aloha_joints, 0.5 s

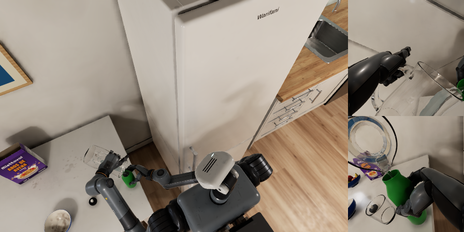R joints 22 -1 -68 66 -49 -22 148, 460 291 865, 6 89 -46, 100 -6 1, 60, tips 16 10 124, 27 86 124, 6 86 124, -16 82 121. L joints -3 20 24 129 71 -75 -64, 524 306 1054, 62 -14 -77, -37 81 -45, 0, tips 67 -95 79, 25 -42 65, 6 -46 59, -14 -46 63. Torso joints 720. Camera -70 216 2217, 49 -23 -84, -47 -88 -4
[-0.052, 0.340, 0.413, 2.246, 1.240, -1.309, -1.110, 0.00, 0.067, -0.095, 0.079, 0.025, -0.042, 0.065, 0.006, -0.046, 0.059, -0.014, -0.046, 0.063, 0.381, -0.020, -1.185, 1.159, -0.859, -0.385, 2.590, 0.62, 0.016, 0.010, 0.124, 0.027, 0.086, 0.124, 0.006, 0.086, 0.124, -0.016, 0.082, 0.121, 0.720]

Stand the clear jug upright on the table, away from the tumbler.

[-0.077, 0.337, 0.403, 2.288, 1.220, -1.296, -1.146, 0.00, 0.066, -0.095, 0.079, 0.025, -0.043, 0.063, 0.006, -0.048, 0.057, -0.014, -0.048, 0.059, 0.377, -0.017, -1.184, 1.164, -0.863, -0.384, 2.592, 0.46, 0.019, 0.044, 0.117, 0.025, 0.066, 0.122, 0.006, 0.074, 0.122, -0.016, 0.078, 0.120, 0.720]
